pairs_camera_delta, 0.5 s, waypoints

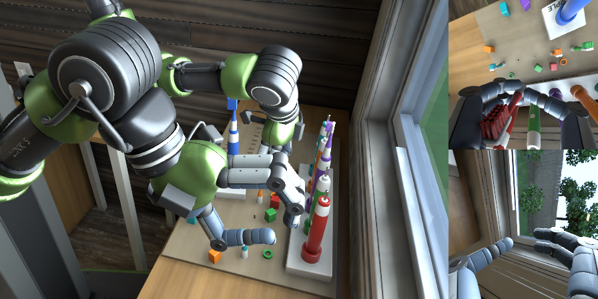R 65 83 363, 88 47 10, 43 -69 -58, 29, tips 0 -24 129, 12 23 131, -12 23 131. L 96 57 703, -10 87 48, 56 -34 75, 0, tips 0 8 128, 12 -10 131, -12 -6 129. Base. Camera 623, 1 -80 -60

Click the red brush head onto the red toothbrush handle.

R: position x=+0 y=+0 z=+0 rotation rx=-0.3 ry=-0.1 rz=+0.1 grip=+1 thumb thumb_x=+0 thumb_y=+0 thumb_z=+0 index index_x=+0 index_y=+0 index_z=+0 middle middle_x=+0 middle_y=+0 middle_z=+0 | L: position x=+61 y=-23 z=-111 rotation rx=-1.9 ry=-1.6 rz=+1.2 grip=+1 thumb thumb_x=+0 thumb_y=-8 thumb_z=-5 index index_x=+0 index_y=+11 index_z=-6 middle middle_x=+0 middle_y=+3 middle_z=-2 | base forward=+0 left=+0 turn_left=+0.0
